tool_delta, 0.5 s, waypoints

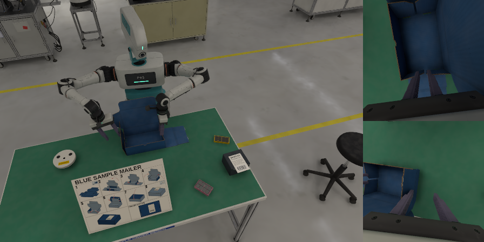R -434 1067 900, 21 98 4, -95 21 -23, 67. L -145 1105 967, -10 99 -6, -23 3 97, 25. Base. Camera 1182, -1 72 69, 100 1 0

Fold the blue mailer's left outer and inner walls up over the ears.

R502451538499499499501 L496502522496499500503
